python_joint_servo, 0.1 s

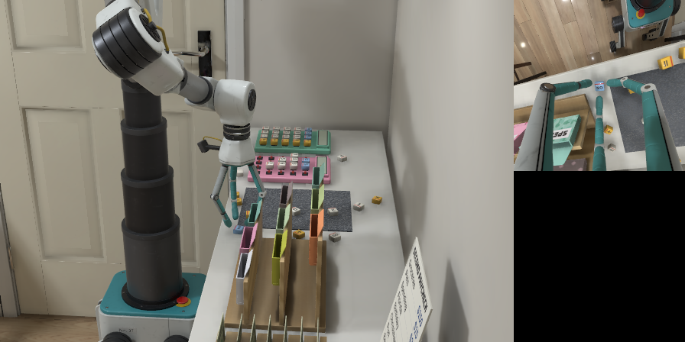R joints 57 75 -113 135 39 -64 31, 282 -311 33, -1 -4 -100, 70 71 -3, 34, tips 0 -23 200, 20 12 199, -21 12 199. Torso joints 488. Base. Camera 464 -1842 853, -8 91 -41, 100 9 0
arm.servo_j([0.995, 1.301, -1.974, 2.353, 0.687, -1.121, 0.535])
arm.gripper.move(0.034)
arm.move_thumb(0.000, -0.023, 0.200)
arm.move_index(0.020, 0.012, 0.199)
arm.move_middle(-0.021, 0.012, 0.199)
torso.move(0.488)
base.move(0.000, 0.000, 0.000)

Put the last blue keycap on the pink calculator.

arm.servo_j([0.981, 1.240, -1.955, 2.352, 0.681, -1.245, 0.733])
arm.gripper.move(0.035)
arm.move_index(0.021, 0.012, 0.200)
arm.move_middle(-0.021, 0.012, 0.200)
